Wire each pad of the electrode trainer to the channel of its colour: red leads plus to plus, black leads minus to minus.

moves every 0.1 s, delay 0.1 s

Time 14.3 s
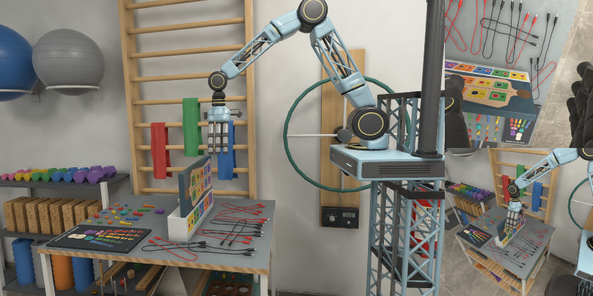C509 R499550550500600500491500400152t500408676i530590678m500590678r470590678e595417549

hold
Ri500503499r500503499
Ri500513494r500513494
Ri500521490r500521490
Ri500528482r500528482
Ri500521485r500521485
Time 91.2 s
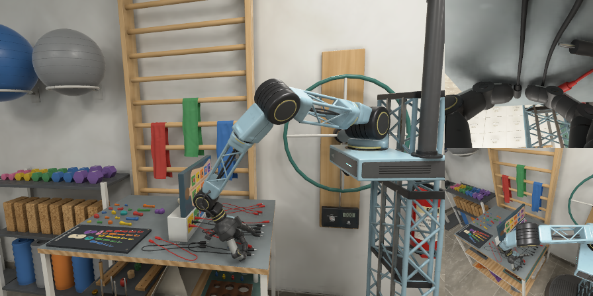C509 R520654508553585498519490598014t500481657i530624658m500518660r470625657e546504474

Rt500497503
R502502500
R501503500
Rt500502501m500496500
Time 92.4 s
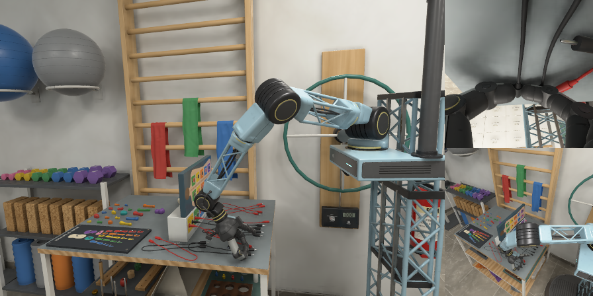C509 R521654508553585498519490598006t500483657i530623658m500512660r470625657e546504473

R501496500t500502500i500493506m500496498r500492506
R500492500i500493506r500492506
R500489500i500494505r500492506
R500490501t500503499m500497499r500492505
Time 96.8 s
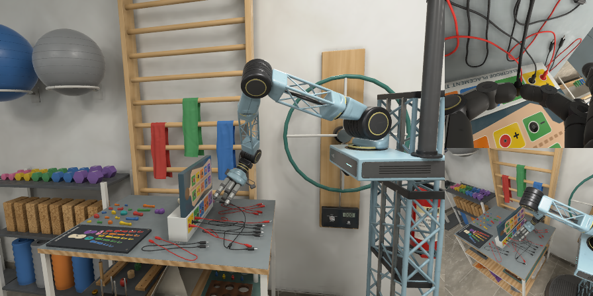C509 R498624576445577468492457410004t500485658i530596676m500512661r470596676e535484521

R463535498e490532501
R471522499
R480514499
R490506499501500500500
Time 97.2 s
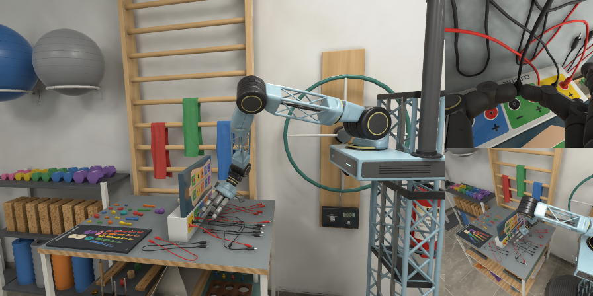C509 R483640576444577469490457410004t500485658i530595676m500512661r470594676e530498523

Rt500517488i500498501m500473481r500498501
Rt500514490i500495502m500478485r500494503
Rt500511492i500495502m500483489
Rt500510493i500497501m500485491r500498501
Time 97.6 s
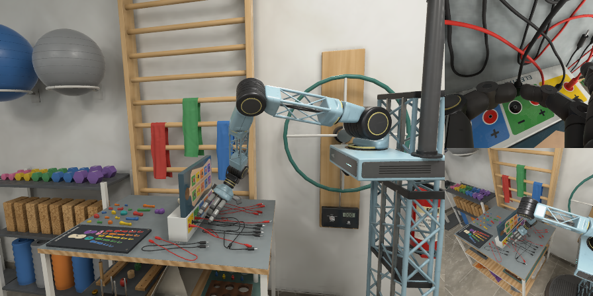C509 R481641576444578470490458410004t500485658i530592678m500512661r470591677e530498523

R497497502500499501500i500501499r500502499
R493493506501497502500
R489492508501496502500i500503499r500503499
R489495506
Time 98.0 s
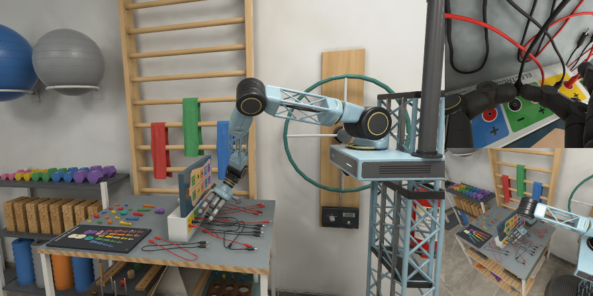C509 R480639577444577469493459409004t500485658i530592677m500512661r470592677e530498524

R491499502
R493501501
hold
R498500500
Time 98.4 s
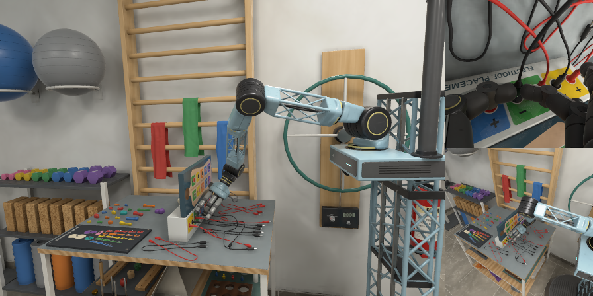C509 R476639578444577468494459409004t500485658i530594677m500512661r470593677e530499525

Ri500501499r500501499
hold
hold
R498501500
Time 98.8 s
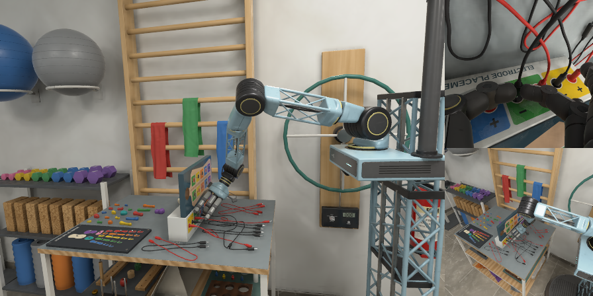C509 R476639578444577469494459409004t500485658i530594676m500512661r470594676e530499525

R497501499499501501500
R496501500
R496500501
hold
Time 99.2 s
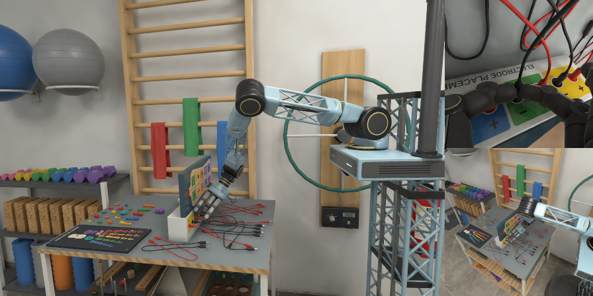C509 R475639578443576468494458410004t500485658i530595676m500512661r470594676e530499526

R498500500t500511493m500483489
Rt500512492m500480487
Rt500514490m500477484
Rt500516489m500474482
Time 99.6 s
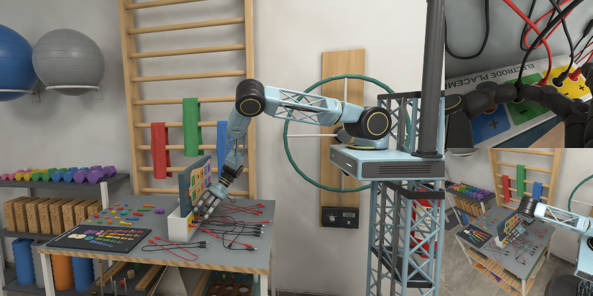C509 R474639578443576468494458410004t500485658i530595676m500512661r470594676e530499526

Rt500518487m500471479
Rt500520486m500469476
hold
R498499500500499500500
R498499499501498501500
R498498498501497501500
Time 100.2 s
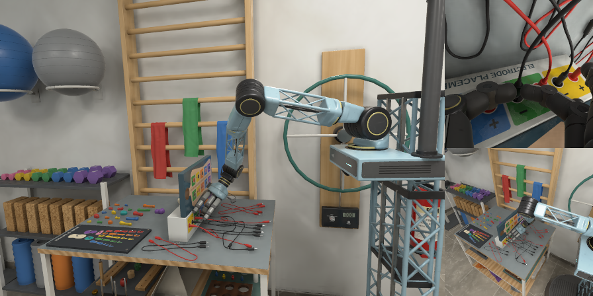C509 R474639578443576468495458409004t500485658i530595676m500512661r470594676e530499526

R498499497500497501500
R497498497500497501500
R496499497
R495499498500499501500t500518488m500468474
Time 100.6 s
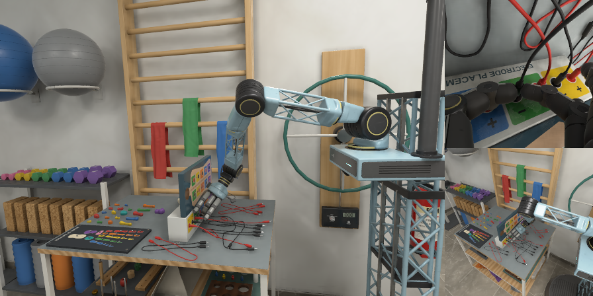C509 R474638578443575467498458409003t500486656i530595676m500513663r470594676e530499526

R495500499
R494500500t500516490m500466472
hold
hold
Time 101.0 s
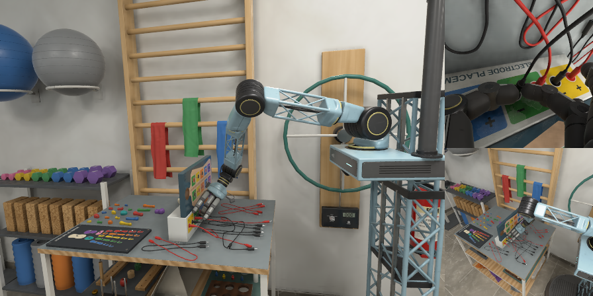C509 R473638577443575466499458409002t500488654i530595676m500513663r470594676e530500526

Rt500514494m500466471
hold
hold
Rt500507497m500480487
Rt500500499m500499500
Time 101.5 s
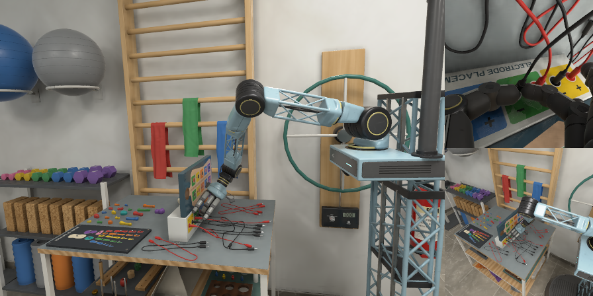C509 R473638577443575466499458409001t500488654i530595676m500513663r470594676e530500526

Rt500499500m500501500
Rt500499500
Rt500498500m500503500
Rt500497501i500502499m500503500r500502499
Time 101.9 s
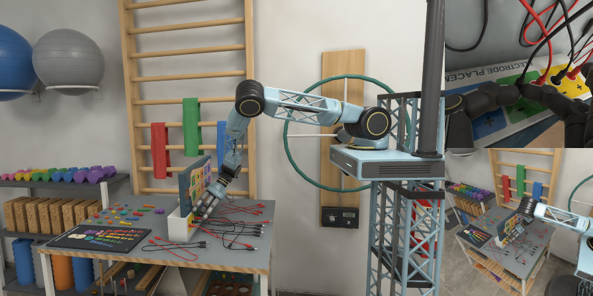C509 R472638577443575466499458409002t500488653i530595676m500513663r470594676e530500527

Rt500493502i500504498m500505500r500504498
Rt500490504i500515492m500505498r500514493
Rt500488505i500517491m500503498r500518491
Rt500494504i500521487m500501498r500525484
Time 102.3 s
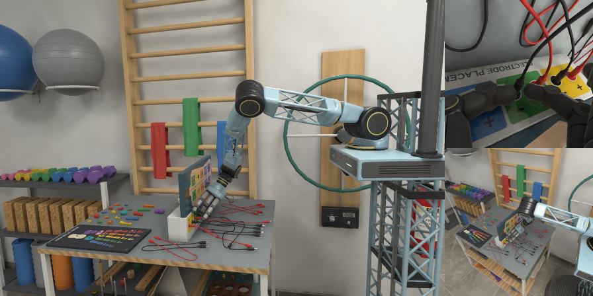C509 R472639577443575466499458409011t500483654i530599674m500517663r470599674e530500527

Rt500499502i500516488r500517488
Rt500502501i500512491m500499499r500511491
R505502499500501498500t500503500i500507494
R514505495499503494500r500503498e501500491
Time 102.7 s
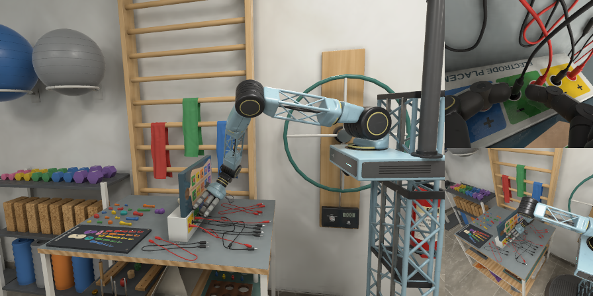C509 R472639577443575466499458409017t500478658i530621660m500518661r470622659e530500526

R516507494499504493500e501500490
R509506496i500503497
hold
R500502501500500499500r500502498
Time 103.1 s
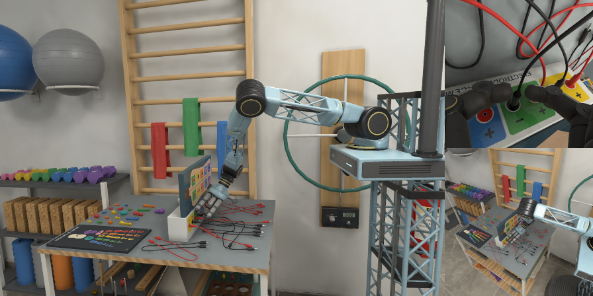C509 R477641576447579468492458410015t500480658i530621660m500518660r470623658e530500523

hold
Rt500503500i500503497m500496500r500502498
Rt500505500m500495500
Rm500495500
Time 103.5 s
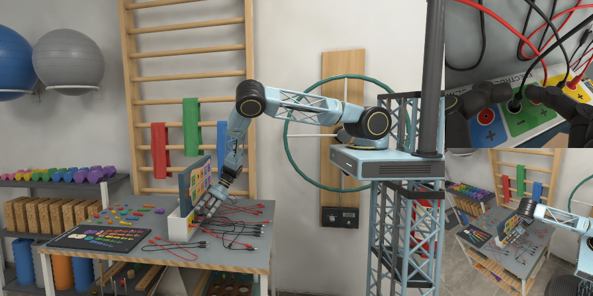C509 R477641576448579468492458410014t500480658i530622660m500517660r470623659e530500523

Rt500504500m500495500
Rt500504500m500494500
Rt500504500
Rt500500499m500498499
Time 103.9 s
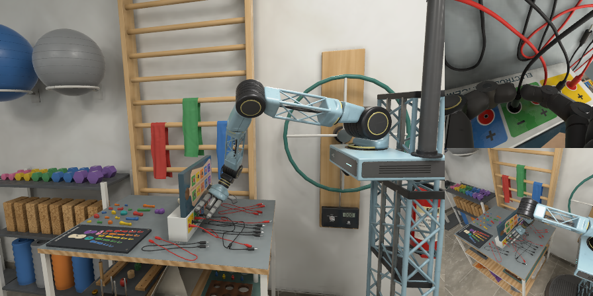C509 R477641576448579468492458410003t500485658i530621660m500511661r470622659e530500523

Rt500508495i500502498m500487492r500500499
Rt500515490i500498501m500475483r500497502
Rt500520486i500495504m500469476r500494505
R498499500t500519487i500493505m500470477r500494505
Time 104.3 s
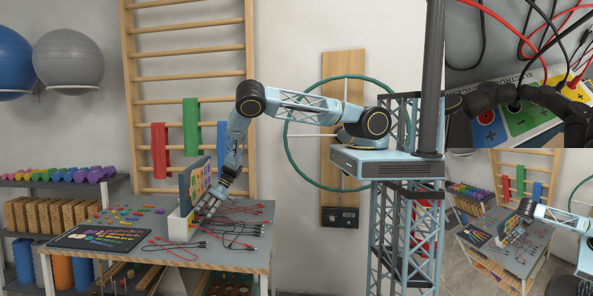C509 R477641576448579468492458410000t500487657i530617663m500509660r470617664e530500523

R495498501i500495504r500495504
R493498501t500518488i500497502m500471478r500495503
R491499502i500499500r500496503
R489499502
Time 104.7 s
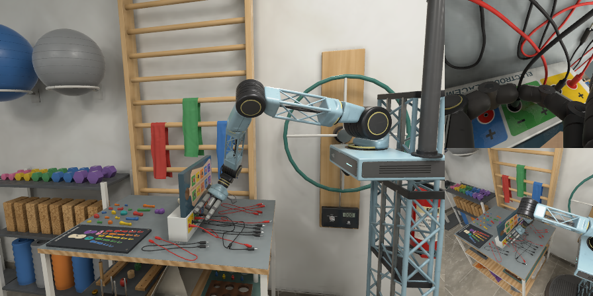C509 R476641576448579468492458410000t500487656i530609670m500509659r470611668e530500524

R489499502i500501499r500496502
R491498501r500498501
R490498501
R492498501
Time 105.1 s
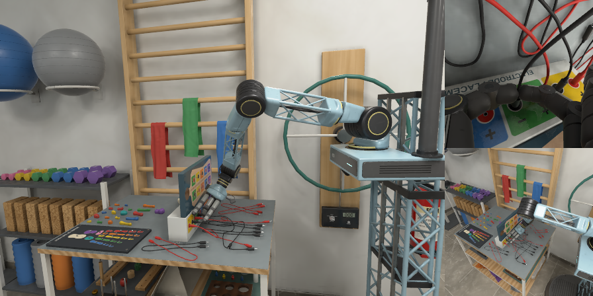C509 R474641576448579468491458410000t500487656i530603673m500509659r470604673e530500524

R496498501
R500498500
R504498499
R505499499
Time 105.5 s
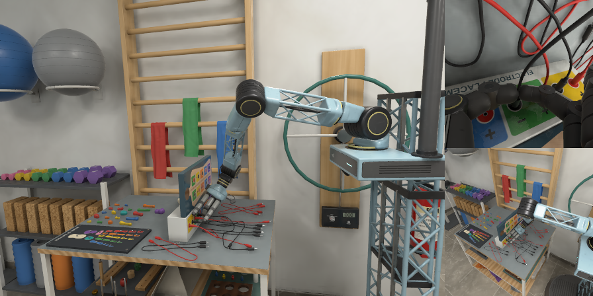C509 R475641576447579468492458410000t500487656i530603673m500509659r470603674e530499524

hold
hold
hold
Rt500516490i500503498m500474481r500504498
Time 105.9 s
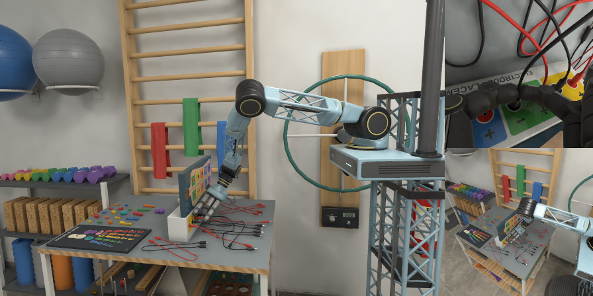C509 R475641576448579468492458410000t500487657i530603673m500509659r470603674e530499524

Rt500507495i500513491m500487490r500513491
Rt500496500i500520485m500504499r500519486
Rt500492501i500518487m500510500r500514489
Rt500492501m500511500r500509493
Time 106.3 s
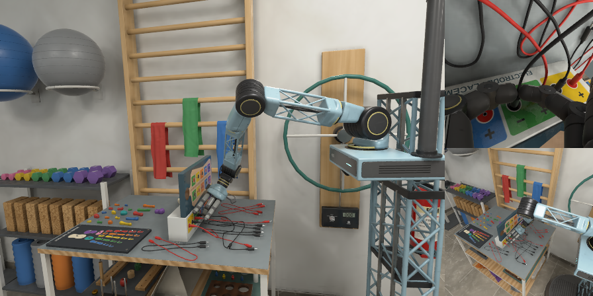C509 R475641576448579468492458410002t500485657i530613667m500510659r470616665e530499524

Rm500509501r500507494
Rt500497501i500505495m500503501
Rt500499500i500504496
R503497499t500506500m500497500
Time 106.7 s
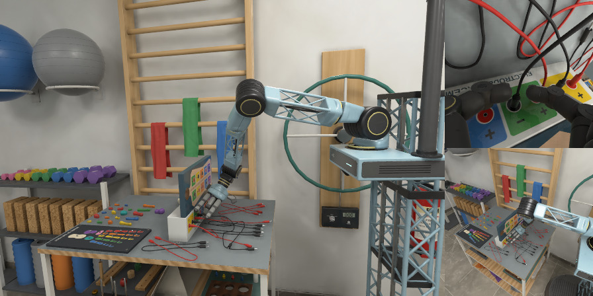C509 R476641576448579468492458410018t500479658i530622660m500520660r470624658e530499524

R509492497m500495500
R520486490501500500500m500495500
R532482480502500500500t500504500m500495500e510478476
R537484466503501499500t500498500m500495500e514476463
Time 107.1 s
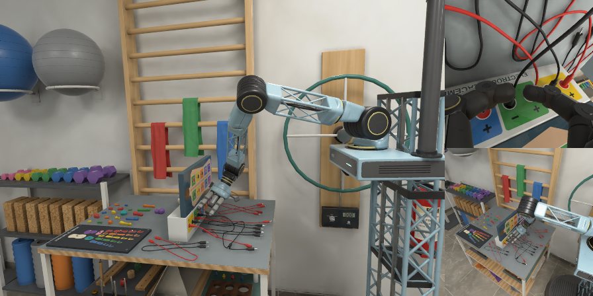C509 R483636572448579469492459409007t500484658i530625657m500514660r470625657e532493519

R535490454504502499500m500495500e517479454
R524496445505502498500m500495500e521481445
R509499439506503498500m500495500e526482438
R496500436507503497500t500503499i500499501m500497498e530485437
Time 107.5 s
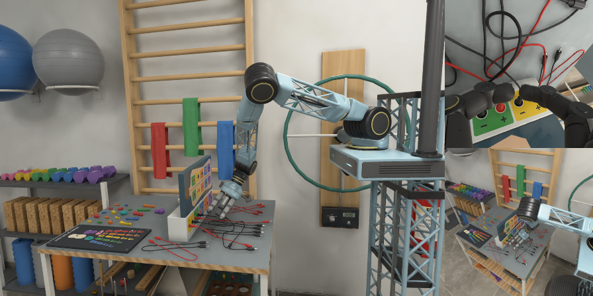C509 R493634555448582475489464407004t500482658i530625657m500509660r470625657e537487504

R488500434508503497500t500510496i500495505m500489493r500497502e533485439
R483500435508503497500t500504500i500501500m500498500r500500499e534487445
R478500436507504497500t500504501i500501499m500498502r500501499e533488453
R471501441507504497500t500504501m500502502
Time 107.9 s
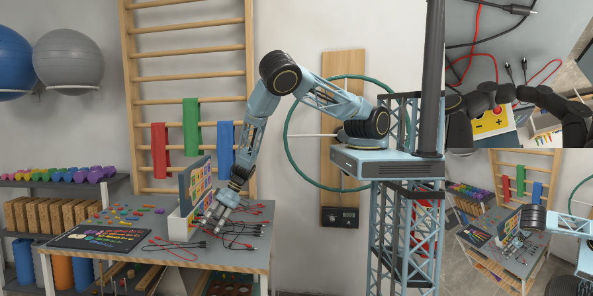C509 R487634526451586487483475405000t500485658i530624658m500506659r470624658e553480476

R463503448507503498500t500505500
R458507458506502498500t500502499i500502498m500498499r500498502
R459514469504502498500t500501498i500499500m500496498r500494505
R465516480503502499500t500501498i500498502r500493506
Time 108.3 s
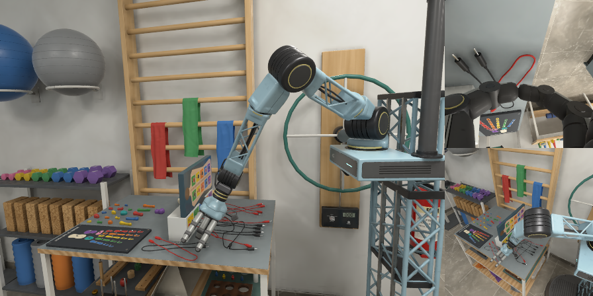C509 R473636510453588495479484404000t500487659i530621660m500508660r470624657e557479471

R476513488i500497502r500493506
R488507494r500493506
R496503498i500499500
Rt500501499i500502498m500498499r500498502
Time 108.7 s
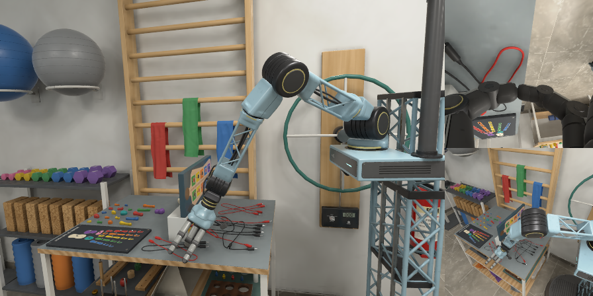C509 R465641505454589498477486404000t500487658i530613667m500506660r470616665e552483474

R500500501500500500500i500504497r500501499
hold
hold
R500514500e498516492
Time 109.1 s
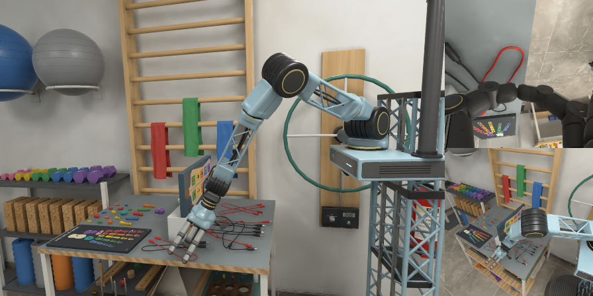C509 R464641505454589498477486404000t500486658i530614666m500506660r470614666e552484475

R500528500e496530487
R500532500
R500524499
R501514500
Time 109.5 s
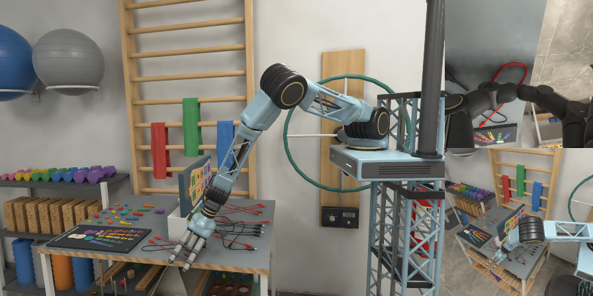C509 R464651505454589498477486404000t500486658i530615666m500506660r470613667e550494471

R503510500
R511504497
R523501495t500504497m500492496r500504497
R531501493t500511493m500481488r500503497
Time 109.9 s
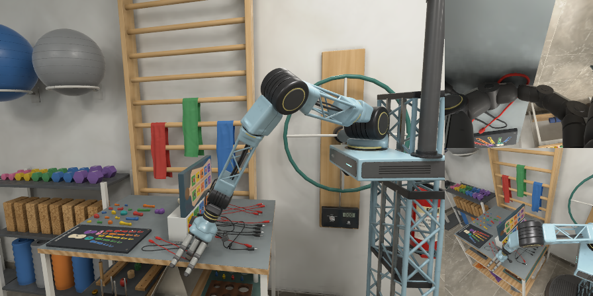C509 R469654504454589498477486404000t500487658i530615666m500506659r470613666e552496467

R532501493t500518488i500499500m500472479r500501499
R531501493t500519487i500497502m500472478r500497502
R531501493i500496503r500492505e519503476
R531501493t500518488i500498501r500492505e520504476
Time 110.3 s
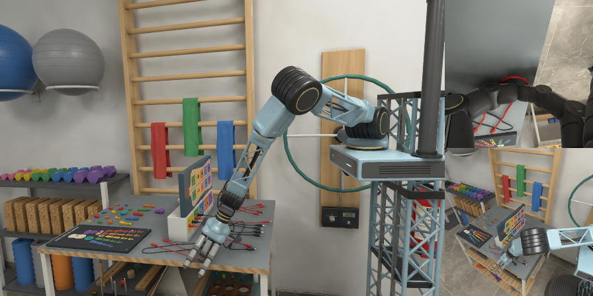C509 R481654501454589498477486404000t500488657i530609670m500504658r470612667e560497458

R530501493r500492505
R530500494r500492505
R530500493i500496502r500492505
R531501493i500494503
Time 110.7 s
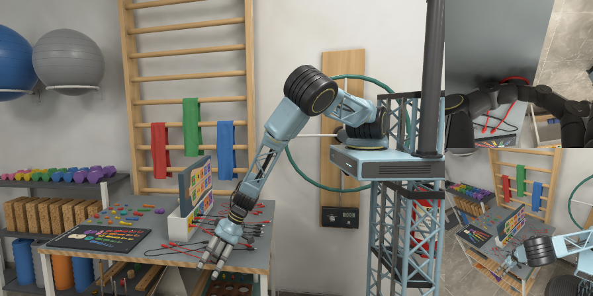C509 R493654499454589498477486404000t500488657i530608670m500504658r470602673e567497449

R531501493i500494504
R531501493i500494503e521503481
R530501493i500495503e522504480
R530501493i500498501
